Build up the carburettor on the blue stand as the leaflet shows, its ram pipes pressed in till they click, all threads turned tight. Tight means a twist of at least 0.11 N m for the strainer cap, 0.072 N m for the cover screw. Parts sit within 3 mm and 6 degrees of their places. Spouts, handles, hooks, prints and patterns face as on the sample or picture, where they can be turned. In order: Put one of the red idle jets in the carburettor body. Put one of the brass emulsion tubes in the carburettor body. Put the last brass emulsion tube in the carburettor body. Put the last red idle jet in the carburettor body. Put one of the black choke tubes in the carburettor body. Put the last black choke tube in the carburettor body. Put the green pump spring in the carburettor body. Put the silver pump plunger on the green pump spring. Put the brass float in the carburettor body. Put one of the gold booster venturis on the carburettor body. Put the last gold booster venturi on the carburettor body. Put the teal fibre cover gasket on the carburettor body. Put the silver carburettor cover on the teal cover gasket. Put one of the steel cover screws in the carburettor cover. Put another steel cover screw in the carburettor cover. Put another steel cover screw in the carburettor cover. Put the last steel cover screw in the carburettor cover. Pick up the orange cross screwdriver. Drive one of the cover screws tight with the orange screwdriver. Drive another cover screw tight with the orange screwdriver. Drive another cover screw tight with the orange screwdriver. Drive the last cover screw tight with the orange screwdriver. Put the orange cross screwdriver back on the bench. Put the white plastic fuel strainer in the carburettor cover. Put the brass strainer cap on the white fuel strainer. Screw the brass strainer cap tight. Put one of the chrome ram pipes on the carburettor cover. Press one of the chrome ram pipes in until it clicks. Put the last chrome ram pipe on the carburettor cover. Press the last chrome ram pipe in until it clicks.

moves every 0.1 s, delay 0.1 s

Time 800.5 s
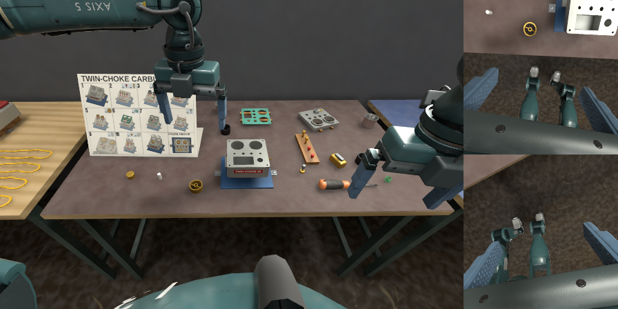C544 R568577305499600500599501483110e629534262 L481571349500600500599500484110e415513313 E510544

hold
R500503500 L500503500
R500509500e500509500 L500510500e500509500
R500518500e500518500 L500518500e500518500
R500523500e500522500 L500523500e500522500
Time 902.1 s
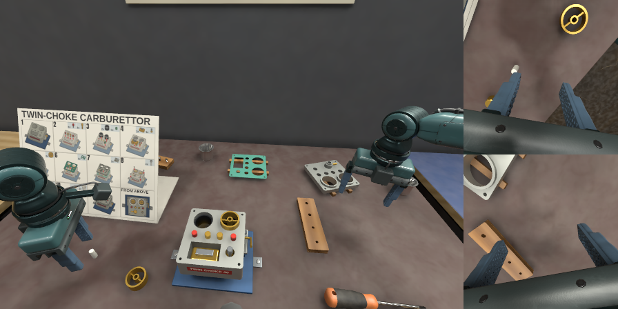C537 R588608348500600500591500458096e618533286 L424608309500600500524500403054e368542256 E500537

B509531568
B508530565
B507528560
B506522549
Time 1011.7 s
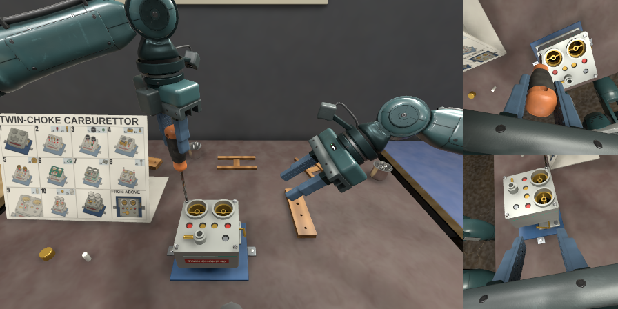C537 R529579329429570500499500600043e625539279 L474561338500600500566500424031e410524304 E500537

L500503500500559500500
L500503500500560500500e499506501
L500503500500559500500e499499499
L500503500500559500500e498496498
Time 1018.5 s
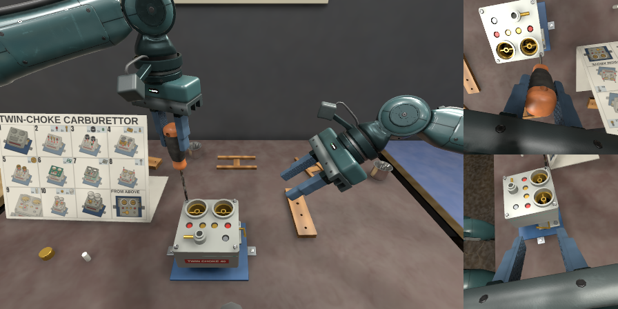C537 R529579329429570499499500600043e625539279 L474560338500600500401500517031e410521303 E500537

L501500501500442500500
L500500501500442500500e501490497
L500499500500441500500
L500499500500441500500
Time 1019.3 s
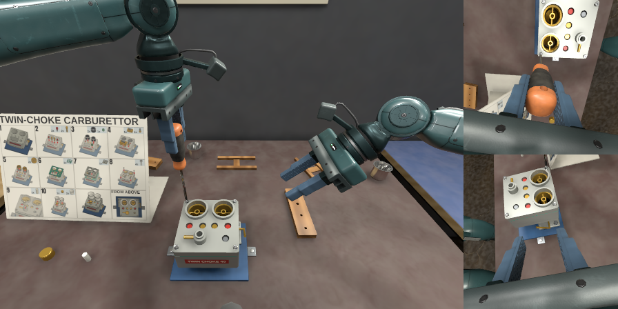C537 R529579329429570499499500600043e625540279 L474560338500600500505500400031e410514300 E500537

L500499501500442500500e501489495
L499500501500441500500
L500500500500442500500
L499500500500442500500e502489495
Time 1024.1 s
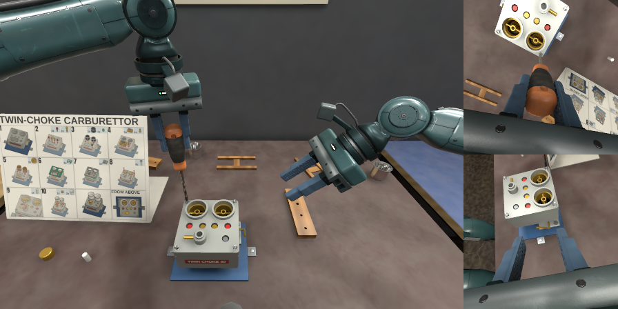C537 R529579329429570499499500600043e625540279 L474560338500600500412500452031e410519302 E500537

L500500501500441500500
L500499501500441500500e500491496
L500500501500441500500
L500500501500442500500e501490496
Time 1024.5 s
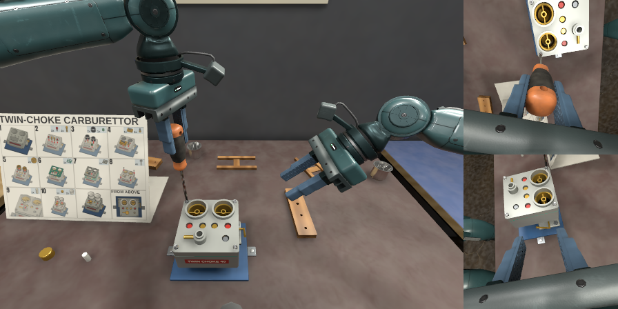C537 R529579329429570499499500600043e625540279 L474560338500600500483500401031e410515300 E500537

L500500500500442500500
L500499500500442500500e501490496
L499500501500442500500
L499500501500441500500e502489495
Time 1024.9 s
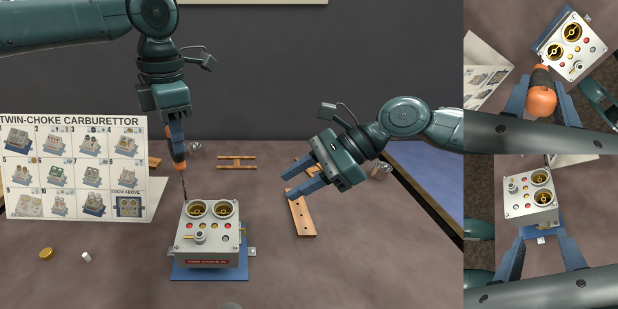C537 R529579329429570499499500600043e625540279 L474560338500600500565500424031e411511299 E500537

L499500500500440500500
L500499500500440500500e502488494
L500500500500442500500
L500500500500442500500e503488493
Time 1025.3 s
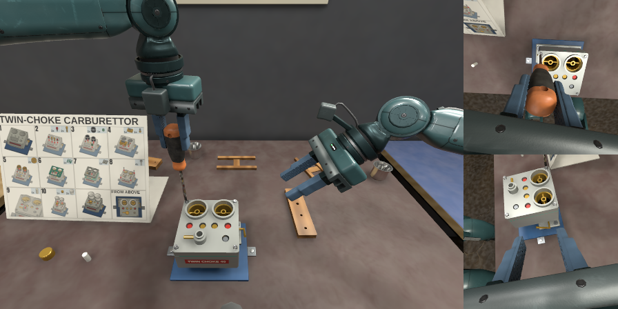C537 R529579329429570499499500600043e625540279 L474560338500600500600500505031e412505296 E500537

L499500499500442500500
L499499499500443500500
L500499499500454500500e503489494
L500501500500466500500
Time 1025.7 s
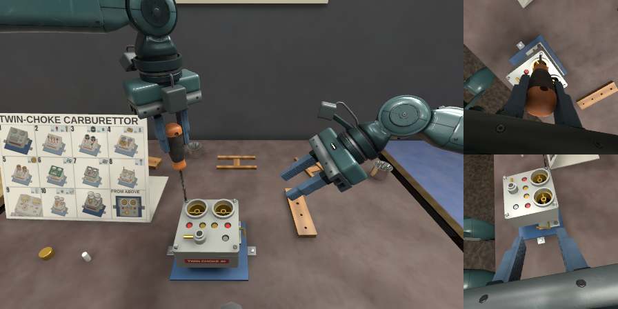C537 R529579329429570499499500600043e625539279 L474560338500600500565500576031e413500294 E500537

L500504500501482500500
L500507500500494500500
L500505499
hold
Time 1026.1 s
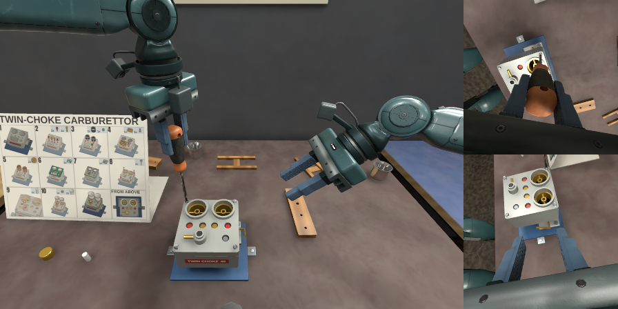C537 R529579329429570500499500600043e625540279 L474561338500600501551499586031e414500293 E500537

hold
hold
L499505500499526500500
L500505501499551500500e495512506
L500505501499559500500e496513507
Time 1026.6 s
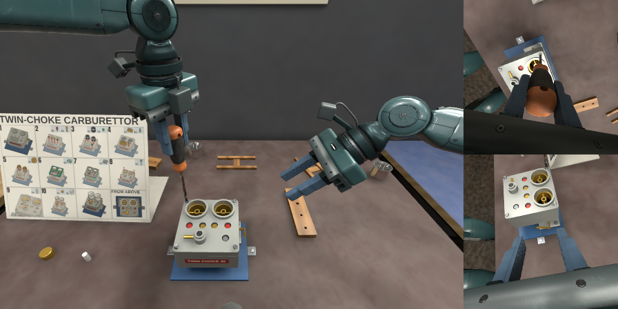C537 R529579329429570500499500600043e625540279 L474561338500600501571499570031e413502295 E500537

L500505501499560500500e496514507
L500505501500560500500e495515507
L500505500500561500500e495514506
L500505500500560500500e496513506
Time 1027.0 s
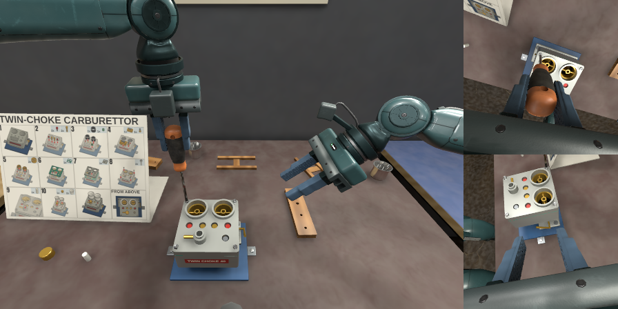C537 R529579329429570500499500600043e625540279 L474561338500600500599500488031e411507297 E500537

L500504501500560500500e497513506
L500504501500560500500e497513505
L500504500500560500500e498512505
L500504500500559500500e498511504
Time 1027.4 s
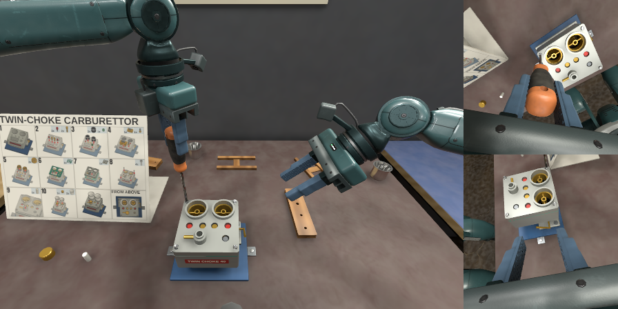C537 R529579329429570499499500600043e625539279 L474561338500600500553500415031e410512299 E500537

L500504500500560500500e497512504
L500504500500560500500e498511504
L500504500500560500500e498511504
L499504500500560499500e497511503
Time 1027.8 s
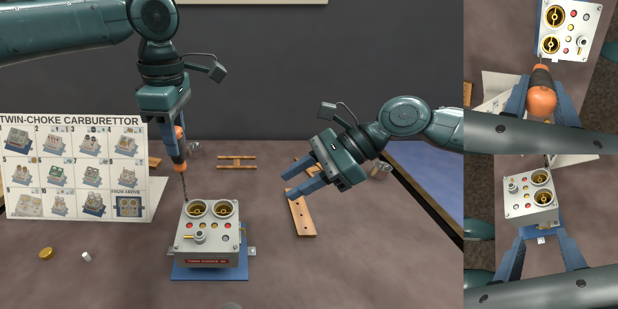C537 R529579329429570500499500600043e625539279 L474561338500600500467500406031e410516301 E500537

L499504500500560499500e497511503
L499504500500560500500e498511503
L500504500500561500500e498511503
L499504500500560500500e498511503
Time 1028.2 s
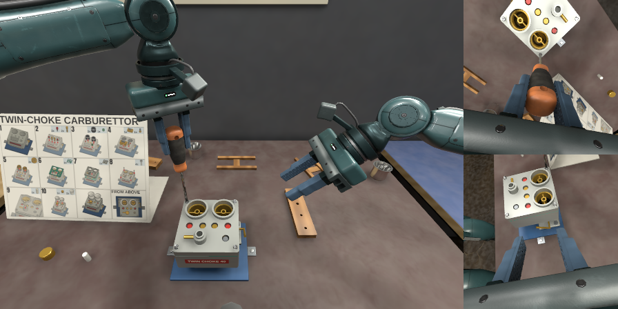C537 R529579329429570500499500600043e625539279 L474561338500600500406500467031e410519302 E500537

L499504500500558499500e499510503
L499504501500547499500e499508502
L499504501500535500500e499506501
L500500500500520500500
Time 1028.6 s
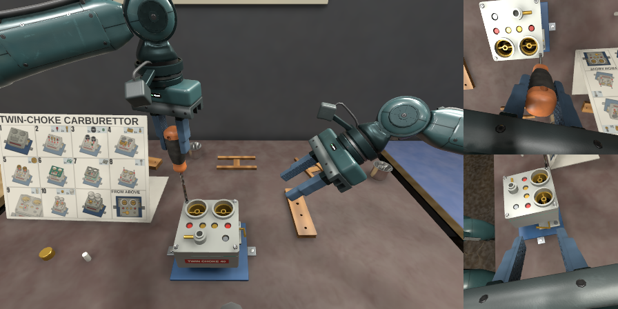C537 R529579329429570500499500600043e625540279 L474561338500600500409500542031e409522303 E500537

L500497500500503500500
L500496500500477500500
L501497500500453500500
L501499500500443500500e500491497
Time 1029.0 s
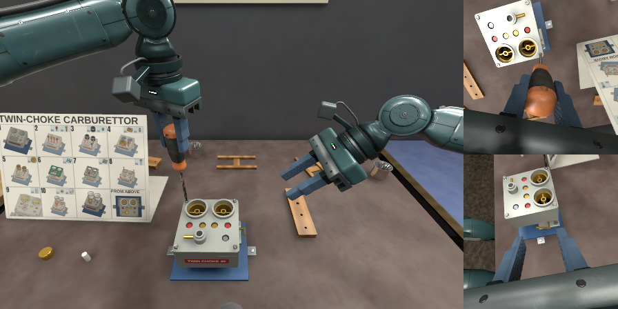C537 R529579329429570499499500600043e625539279 L474560338500600500404500528031e410521303 E500537

L500500500500442500500
L500500501500441500500e500491497
L501500501500441500500
L501500501500442500500e501491497
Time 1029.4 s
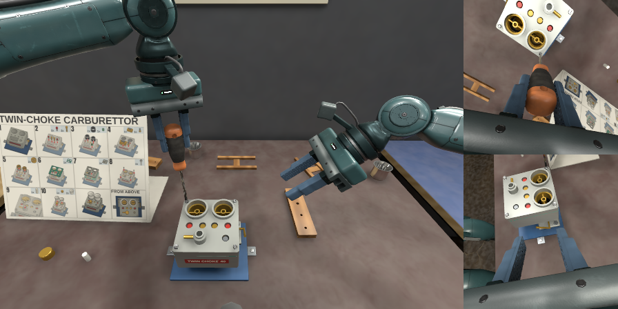C537 R529579329429570499499500600043e625539279 L474560338500600500418500442031e410517301 E500537

L500500500500442500500
L500499500500441500500e501490496
L500500501500440500500
L500500501500441500500e501490496
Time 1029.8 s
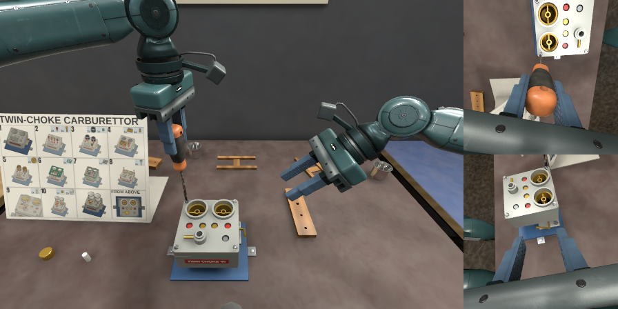C537 R529579329429570499499500600043e625540279 L474560338500600500494500400031e410513300 E500537

L499500501500442500500
L500499500500442500500e501489495
L500500500500441500500
L499500500500441500500e502488494
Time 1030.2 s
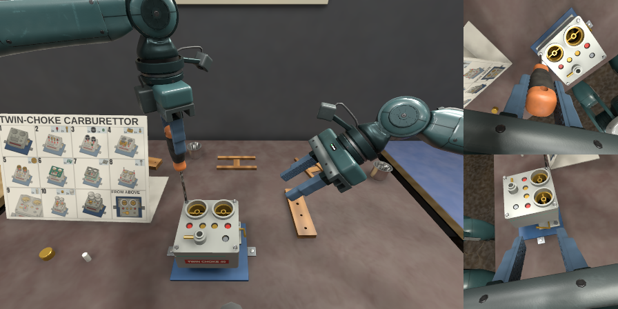C537 R529579329429570499499500600043e625540279 L474561338500600500574500433031e411509298 E500537

L499500500500441500500
L500499500500441500500
L499500500500441500500e503488494
L499500500500441500500
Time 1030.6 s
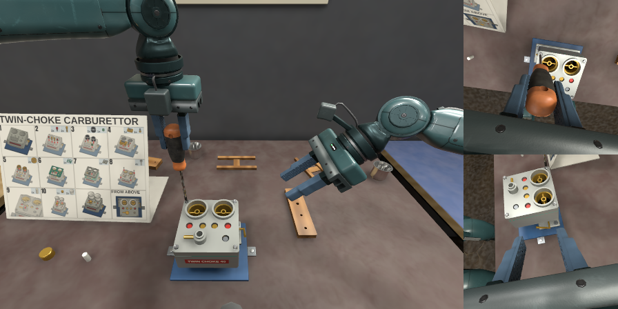C537 R529579329429570499499500600043e625540279 L474561338500600500599500516031e412504295 E500537

L499499499500444500500e505487493
L500500499500454500500
L500500499500466500500
L500504500500482500500
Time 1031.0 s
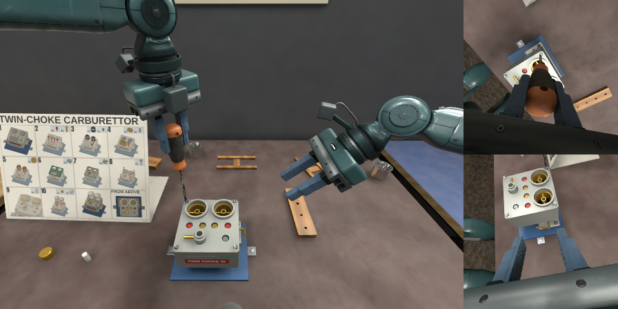C537 R529579329429570499499500600043e625539279 L474560338500600500560500580031e414499293 E500537

L500507500
L500506499
hold
hold
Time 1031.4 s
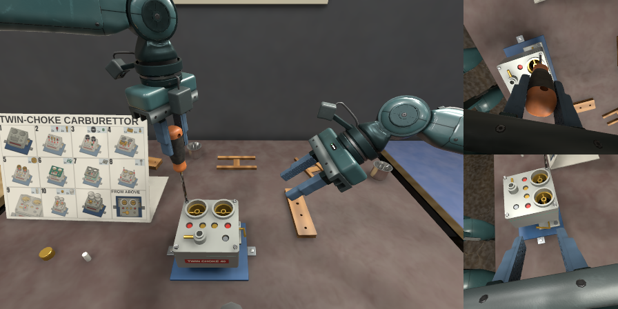C537 R529579329429570500499500600043e625540279 L474561338500600501551499586031e414499293 E500537

L499505500499525500500e498505503
L500505501499550500500e496511506
L500505501499559500500e495515508
L500505501500560500500e495515508
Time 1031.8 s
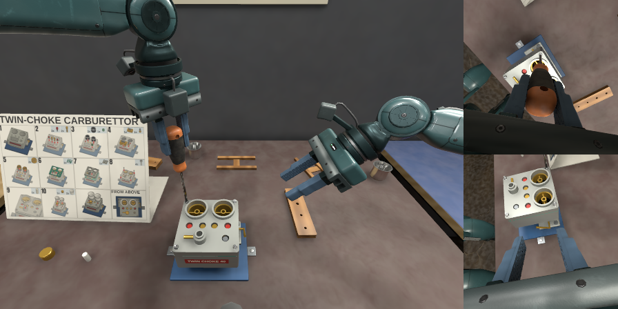C537 R529579329429570500499500600043e625540279 L474561339500600500585500553031e413503295 E500537

L500505500500560500500e495514507
L500505500500560500500e496514506
L500505500500560500500e497514506
L500505501500560500500e497514506
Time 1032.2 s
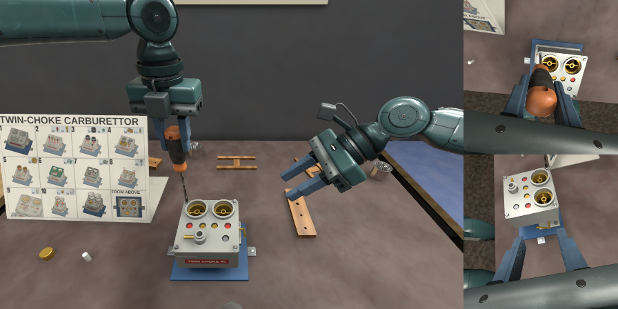C537 R529579329429570499499500600043e625540279 L474561338500600500594500466031e411508297 E500537

L500505501500560500500e498513506
L500505500500560500500e497512505
L500505500500560500500e497512505
L500505500500561500500e498512505
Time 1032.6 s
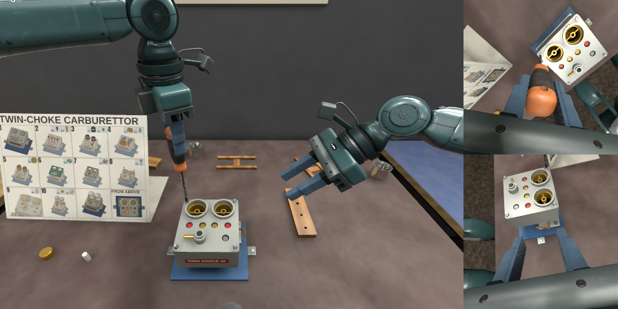C537 R529579329429570500499500600043e625539279 L474561338500600500533500406031e410512300 E500537

L500505500500560500500e498512504
L499505500500560500500e498512504
L499505500500560500500e496512503
L499505500500561499500e497511503
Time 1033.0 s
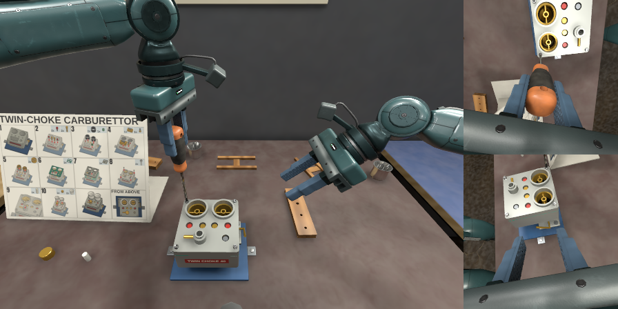C537 R529579329429570500499500600043e625539279 L474561338500600500447500415031e410516301 E500537

L499505500500560500500e498511503
L499505500500560500500e498511503
L499505500500560500500e498511503
L499505501499557500500e499510503
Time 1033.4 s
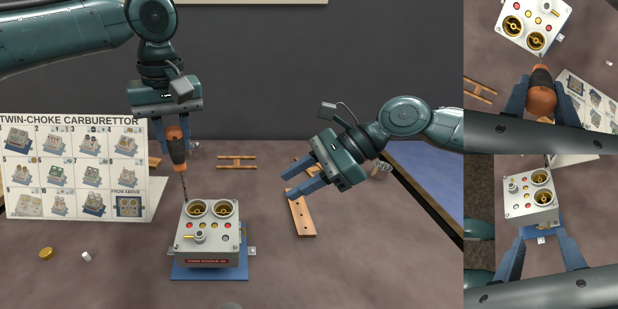C537 R529579329429570500499500600043e625539279 L474561338500600500401500489031e409520302 E500537

L499504501499548500500e498509502
L499504500500535500500e498507501
L499500500500520500500e499502500
L500497500499503500500
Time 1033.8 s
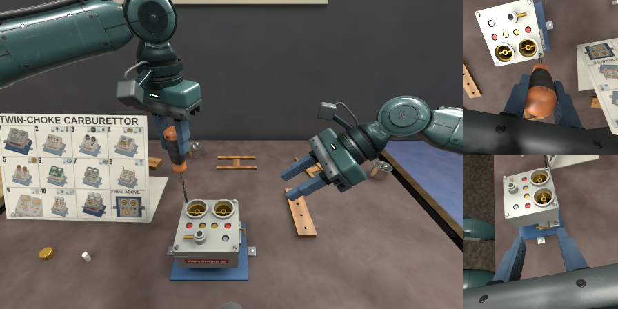C537 R529579329429570499499500600043e625539279 L474561338500600501413500549031e409522303 E500537

L500496500499477500500
L500498500500454500500
L500499500501443500500e500491497
L501500500500442500500
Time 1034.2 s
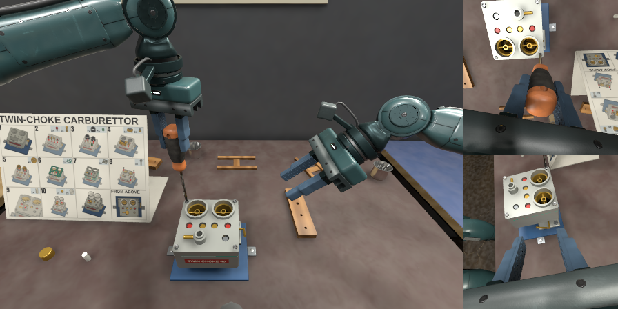C537 R529579329429570499499500600043e625539279 L474561338500600500400500506031e409520302 E500537

L501499500500441500500e501490497
L501500501500441500500
L500500501500441500500e502490497
L500500500500442500500
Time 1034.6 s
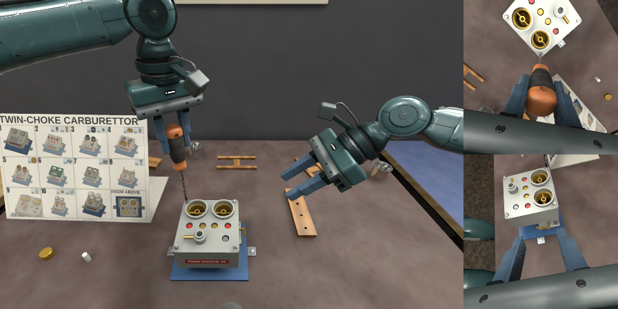C537 R529579329429570499499500600043e625540279 L474561338500600500433500426031e410516301 E500537

L500499501500441500500
L500500501500441500500e502490496
L500500501500442500500
L500499500500442500500e501489495
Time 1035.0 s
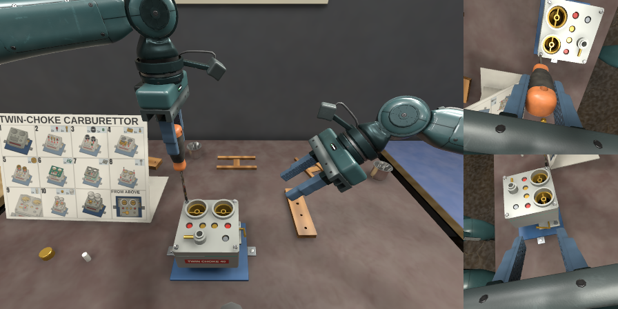C537 R529579329429570499499500600043e625539279 L474560338500600500516500401031e410512299 E500537

L500500500500441500500
L499500500500441500500e502489495
L499500500500442500500
L499499500500441500500e503488494
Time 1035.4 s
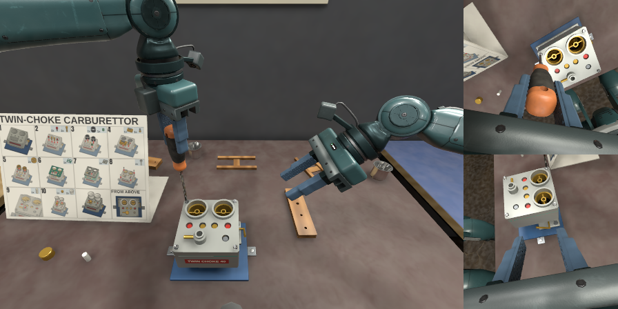C537 R529579329429570499499500600043e625539279 L474560338500600500587500451031e411507297 E500537

L500500500500441500500
L500500500500441500500e503488494
L499500500500442500500
L499500499500443500500e504487493
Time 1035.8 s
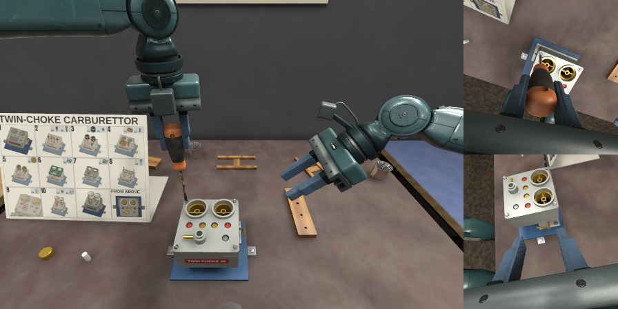C537 R529579329429570499499500600043e625539279 L474561338500600500593500537031e413502294 E500537

L499500499500453500500
L500500500500466500500
L500504500500482500500
L500507500
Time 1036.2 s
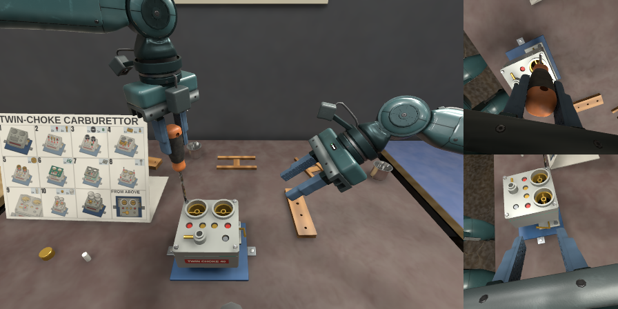C537 R529579329429570499499500600043e625539279 L474561338500600500553500585031e414499293 E500537

L499506499
hold
hold
L500505500499525500500e499505503
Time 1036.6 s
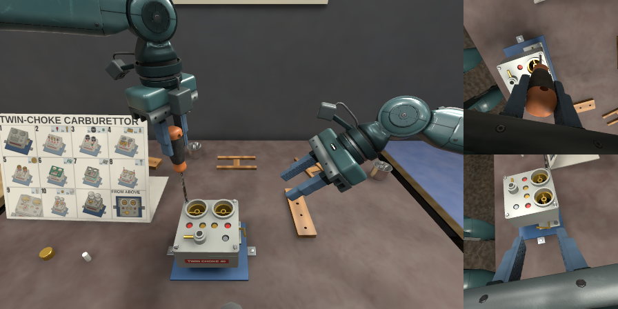C537 R529579329429570500499500600043e625540279 L474561338500600501551499586031e414499293 E500537

L500505501499550500500e496511506
L500505501499559500500e495514508
L500504500500561500500e495515508
L500504500500560500500e495515507
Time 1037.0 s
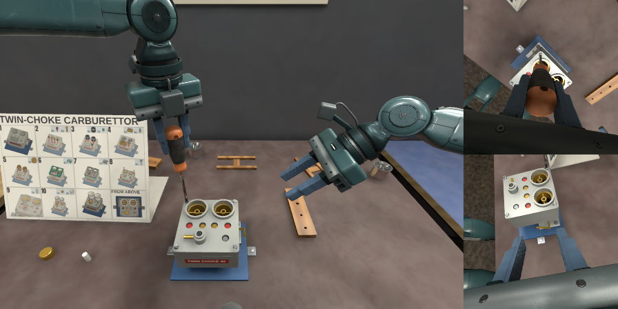C537 R529579329429570500499500600043e625540279 L474562339500600500595500532031e412504295 E500537

L500504500500560500500e496514507
L500504501500560500500e497513506
L500504500500560500500e497513506
L500504500500560500500e497513506
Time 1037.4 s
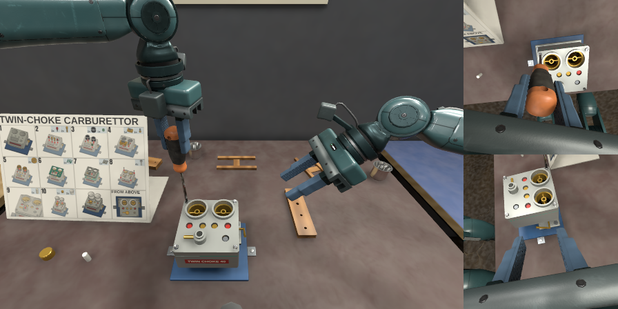C537 R529579329429570500499500600043e625539279 L474561338501600500584500447031e411509298 E500537

L500504500500560500500e498512505
L500504500500561500500e498512505
L500504500500561500500e498512505
L500504500500561500500e497512504
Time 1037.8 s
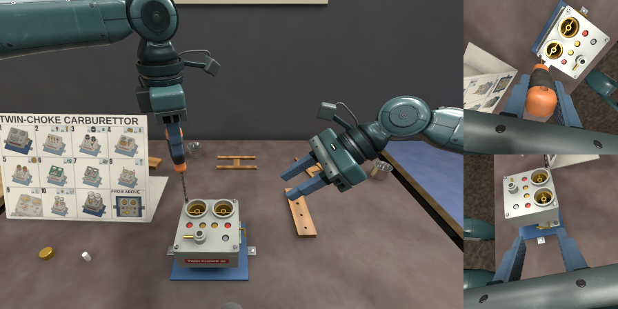C537 R529579329429570500499500600043e625540279 L474562338500600500511500401031e410513300 E500537

L500504500500560500500e498512504
L499504500500560500500e497511503
L499504500500560499500e497511503
L499504500500561499500e497511503
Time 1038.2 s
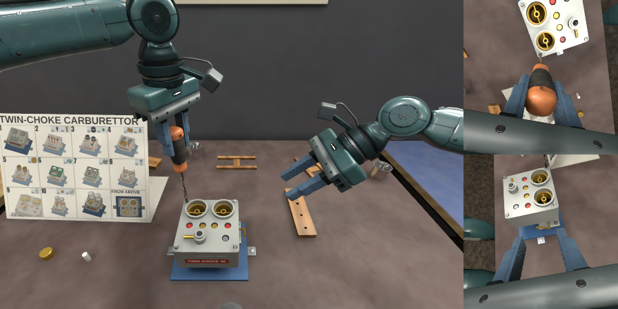C537 R529579329429570500499500600043e625540279 L474562338500600500429500429031e410517301 E500537

L499504500500561500500e498511503
L499504500500560500500e498511503
L499504500500558500500e498510502
L499504500500548500500e499508502
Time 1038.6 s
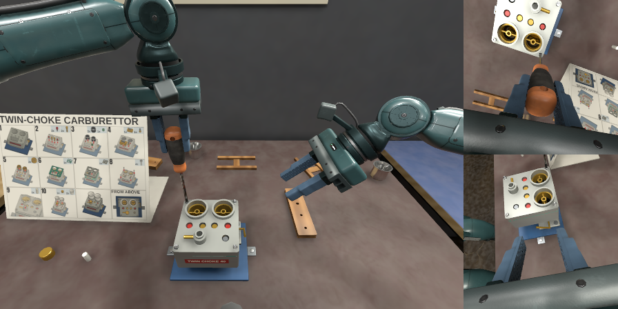C537 R529579329429570500499500600043e625540279 L474562338500600500401500511031e409521302 E500537

L499504500500535500500e498506501
L500500501499519500500
L500497501499503500500
L500496500500477500500
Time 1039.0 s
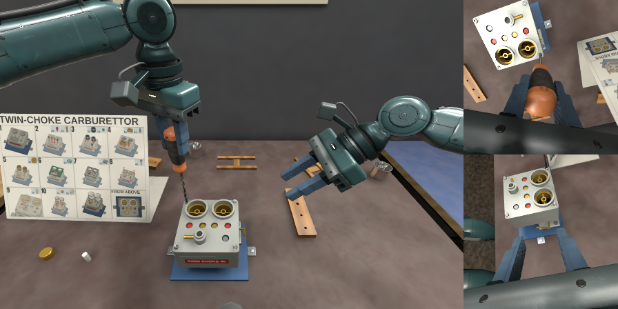C537 R529579329429570499499500600043e625540279 L474562338500600500414500550031e409522303 E500537

L500497499500454500500
L501499500500444500500e500491497
L501500501500441500500
L501500500500441500500e500490496
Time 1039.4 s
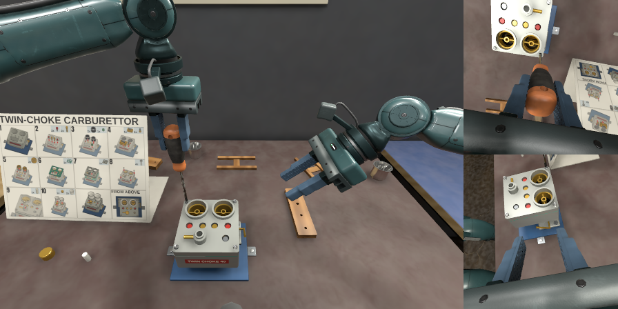C537 R529579329429570499499500600043e625540279 L474561338500600500401500484031e410519302 E500537

L500500500500441500500
L500499500500441500500
L501500501500442500500e501490496
L500500501500441500500
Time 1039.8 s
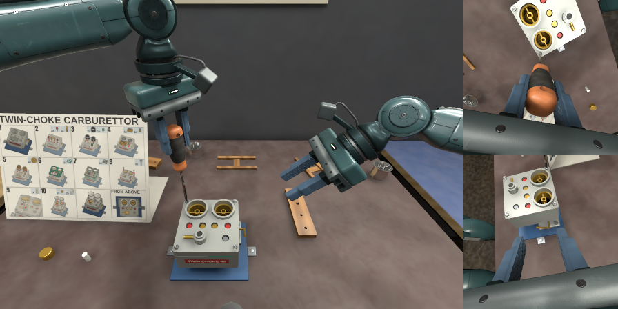C537 R529579329429570499499500600043e625540279 L474561338500600500451500413031e410514300 E500537

L500499500500441500500
L499500500500441500500e502489496
L500500501500442500500
L500499501500441500500e502489495
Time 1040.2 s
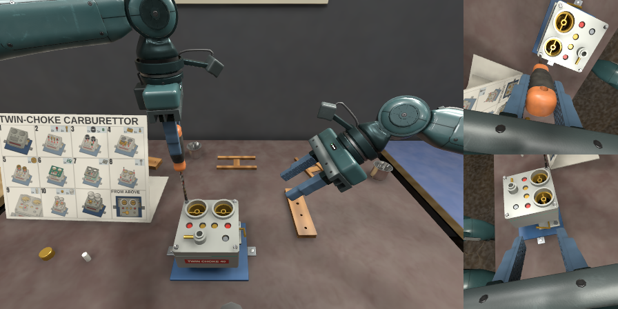C537 R529579329429570499499500600043e625539279 L474561338500600500538500407031e411510298 E500537

L499500501500442500500
L499500500499441500500e503488495
L500500500500441500500
L500499500500442500500e503488494
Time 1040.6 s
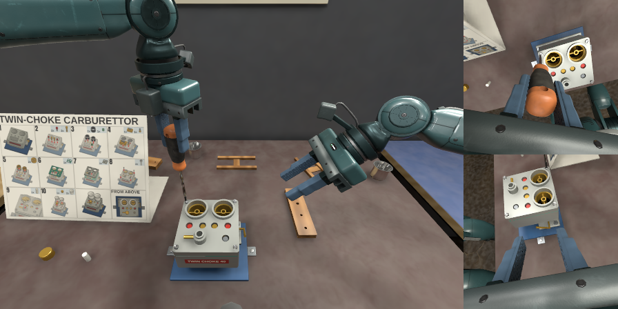C537 R529579329429570499499500600043e625540279 L474561338500600500596500472031e412505296 E500537

L499500499500441500500
L499500499500440500500e504487493
L500500499500443500500
L500499500500454500500
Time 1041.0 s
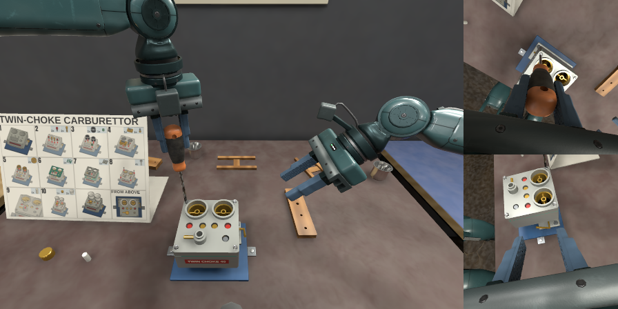C537 R529579329429570499499500600043e625540279 L474561338500600500582500557031e414500294 E500537

L499500500500467500500e504492495
L500504500500482500500
L500507499
L500506499
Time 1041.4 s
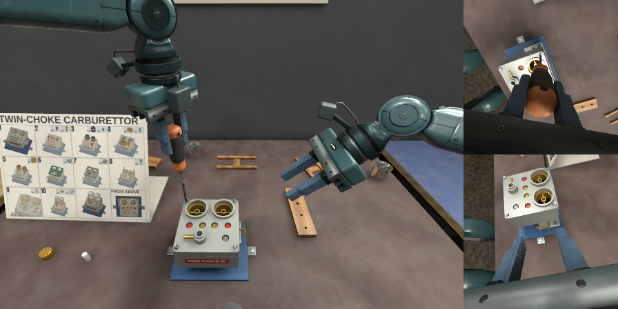C537 R529579329429570499499500600043e625539279 L474561338500600500552499586031e414498292 E500537

hold
L499505500499500500500
hold
L499505500499505500500
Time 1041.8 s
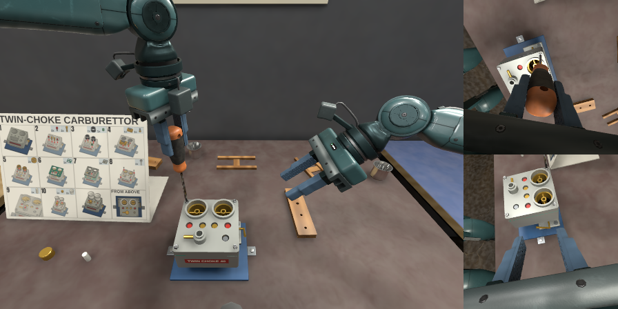C537 R529579329429570500499500600043e625539279 L474561338501600501551499586031e414498292 E500537

L500505500499526500500
L500505500500547501500e496512507
L500505500500557500500e495513507
L499505501499560500500e495514508
